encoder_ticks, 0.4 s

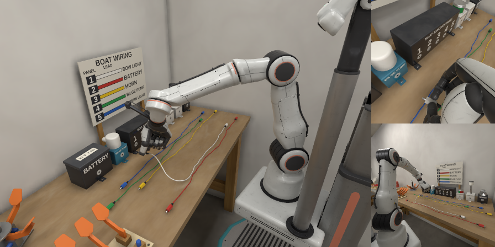R joints -40 9 102 -45 69 102, 552 328 901, 14 43 -89, 47 -82 -32, 0, tips 25 52 155, 26 79 157, 9 64 89, -14 61 79, -31 60 72. Torso joints 346. Base. Camera -109 814 1459, 58 -67 -46, -77 -64 -3
1588,2148,3208,1535,2838,3213,0,25,52,155,26,79,157,9,64,89,-14,61,79,-31,60,72,346,0,0,2048

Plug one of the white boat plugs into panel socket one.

1684,2189,3186,1544,2874,3248,0,26,62,150,28,70,152,9,64,88,-15,61,79,-31,59,73,346,0,0,2048
